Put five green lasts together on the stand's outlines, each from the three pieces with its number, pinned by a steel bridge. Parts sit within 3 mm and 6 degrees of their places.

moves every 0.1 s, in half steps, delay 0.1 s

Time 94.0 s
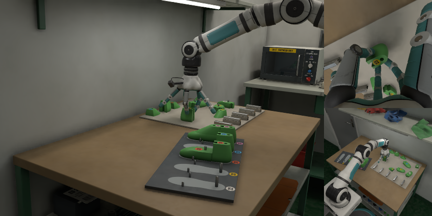C513 R530582591500600500535500594035t500474646i613463629m513519648r484522646l387463629e616479552

Rt500509496i495502505m496494496r504494497l506502505
Ri493503506l506502505
R504488500i493502506l506502505
R504474500i494502505l506502505
R504452496500496500500i494502505m498493497l506502505
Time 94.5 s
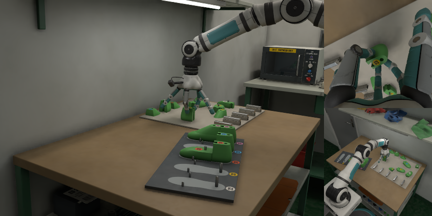C513 R530580591500600500535500594031t500476646i605466636m512519646r486520645l395466636e617478551

R504432485500492500500r501496499l506502504
R504426461500480500500l505502503
R506444431500462500500
R506464415500446500500i499500501l505502503
R508478414500440500500l506502503
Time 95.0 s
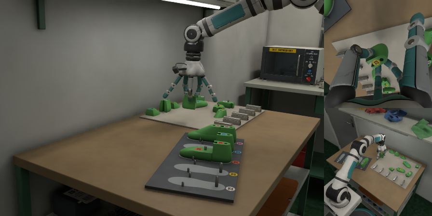C513 R531566580500600500513500599031t500476646i600467640m512518646r486520645l402468641e619466546

R509488418500438500500
R509494418500436498500m499493498l504501502
R506494417498436498500m499493497r501495498l504501502
R506496417498438500500
R508496416500438500500
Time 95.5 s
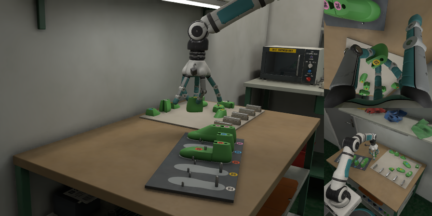C513 R533564557500600500453500588031t500475646i598468641m512518646r486520645l409471645e622456535

R508496416500438500500
R506494417498438500500
R507496419498436500500
R507496419500436500500
R508496416500438500500t500508497m500493498r500495499
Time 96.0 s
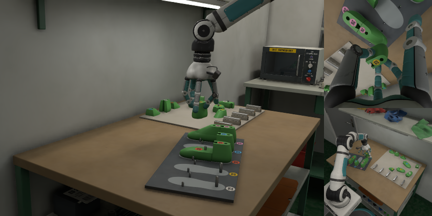C513 R534563533500600500411500545031t500475646i598468641m512518646r486520645l411471645e623451525

R508496414498438500500
R508496416498438500500
R507496419500438500500
R506496417500438500500
R508496416498436500500
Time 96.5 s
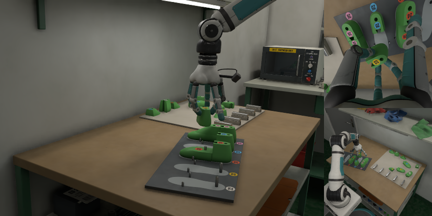C513 R536563510500600500401500486031t500475646i598468641m513518646r487519646l411471645e625449514

R508496416498436500500
R508496416500438500500
R506496417500438500500
R507496419498438500500
R507498419498438500500
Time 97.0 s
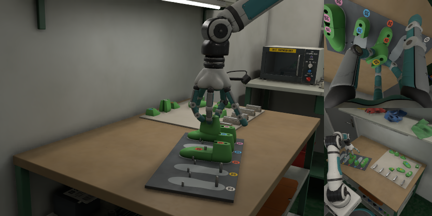C513 R537563484500600499431500428031t500475646i598468641m513518646r487519646l411471645e625450502

R508502416500440500500
R508506412500442500500
R507516421498454500500t500509495m500493497r499495498
R505530439498474502500
R506536463498488502500
